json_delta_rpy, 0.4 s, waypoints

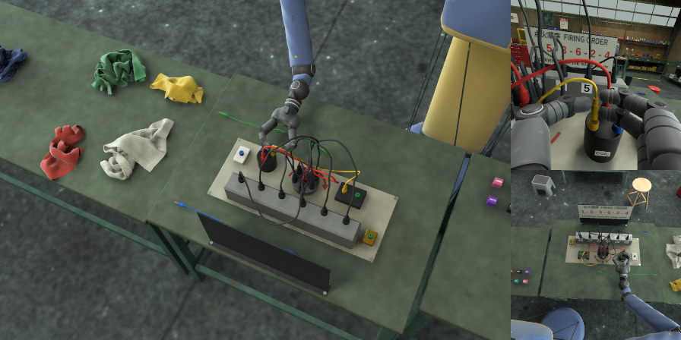R 723 -550 983, 99 9 -13, 10 -99 5, 9, tips 0 -18 159, 15 14 160, -15 15 161. Base. Camera 1499 12 2623, -36 -31 -88, -50 86 -9

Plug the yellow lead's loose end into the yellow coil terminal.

{"arm": {"position": {"x": 1.8, "y": 0.1, "z": 1.9}, "thumb": {"thumb_x": 0.0, "thumb_y": 2.7, "thumb_z": -0.5}, "index": {"index_x": 0.0, "index_y": -1.9, "index_z": 0.0}, "middle": {"middle_x": 0.0, "middle_y": -2.0, "middle_z": -0.5}}}
